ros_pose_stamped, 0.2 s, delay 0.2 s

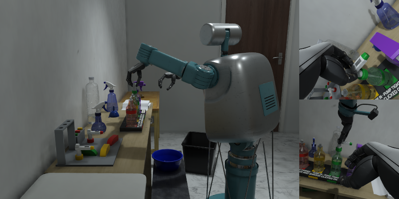R 515 42 950, -4 64 -77, 82 47 34, 32, tips 15 24 124, 21 70 125, 4 71 125. L 616 209 976, -14 18 -97, -75 -66 -1, 12, tips 16 -34 124, 23 -61 125, 7 -61 125. Base. Camera -570 1292 1225, 68 -70 -21, -72 -70 -2
right_pose: {position: {x: 0.5150, y: 0.0421, z: 0.9499}, orientation: {x: -0.427, y: -0.839, z: -0.292, w: 0.172}}
right_gripper: {position: 0.0318}
right_thumb: {thumb_x: 0.0151, thumb_y: 0.0235, thumb_z: 0.1242}
right_index: {index_x: 0.0214, index_y: 0.0698, index_z: 0.1254}
right_middle: {middle_x: 0.0040, middle_y: 0.0707, middle_z: 0.1255}
left_pose: {position: {x: 0.6162, y: 0.2093, z: 0.9763}, orientation: {x: -0.905, y: 0.411, z: 0.101, w: 0.052}}
left_gripper: {position: 0.0118}
left_thumb: {thumb_x: 0.0156, thumb_y: -0.0341, thumb_z: 0.1241}
left_index: {index_x: 0.0232, index_y: -0.0608, index_z: 0.1251}
left_middle: {middle_x: 0.0070, middle_y: -0.0609, middle_z: 0.1247}
base: {forward: 0.0000, left: 0.0000, turn_left: 0.000}

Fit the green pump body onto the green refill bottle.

right_pose: {position: {x: 0.5149, y: 0.0421, z: 0.9500}, orientation: {x: -0.427, y: -0.839, z: -0.292, w: 0.172}}
right_thumb: {thumb_x: 0.0150, thumb_y: 0.0234, thumb_z: 0.1242}
right_index: {index_x: 0.0214, index_y: 0.0700, index_z: 0.1254}
right_middle: {middle_x: 0.0040, middle_y: 0.0707, middle_z: 0.1254}
left_pose: {position: {x: 0.6154, y: 0.2093, z: 0.9666}, orientation: {x: -0.869, y: 0.481, z: 0.096, w: 0.060}}
left_gripper: {position: 0.0000}
left_thumb: {thumb_x: 0.0173, thumb_y: -0.0513, thumb_z: 0.1177}
left_index: {index_x: 0.0218, index_y: -0.0518, index_z: 0.1221}
left_middle: {middle_x: 0.0063, middle_y: -0.0522, middle_z: 0.1210}
base: {forward: 0.0000, left: 0.0001, turn_left: 0.000}
